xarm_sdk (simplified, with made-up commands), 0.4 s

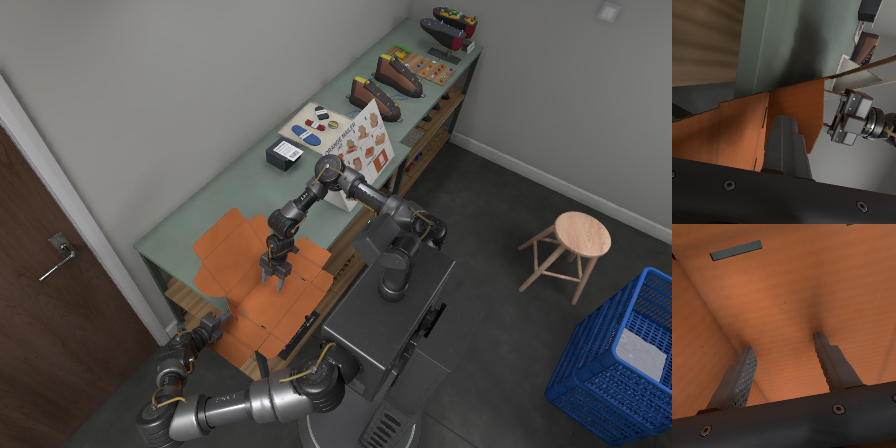R 489 -29 17, -1 31 -95, -100 -4 0, 58. L 515 169 52, 7 -89 -45, 2 -45 89, 0. Base. Camera -88 520 1443, 31 -52 -80, -81 -58 6
right.set_servo_cartesian([489.2, -29.0, 17.1, -179.8, 17.9, -87.7])
right.set_gripper_position(451)
left.set_servo_cartesian([515.0, 169.2, 51.6, 116.5, -1.1, 4.1])
left.set_gripper_position(0)
base.move(0.0, 0.0, 0.0)

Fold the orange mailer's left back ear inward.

right.set_servo_cartesian([489.3, -29.9, 5.0, -179.4, 17.8, -87.6])
right.set_gripper_position(448)
left.set_servo_cartesian([514.1, 102.0, 53.0, 123.3, -0.7, 3.7])
left.set_gripper_position(4)
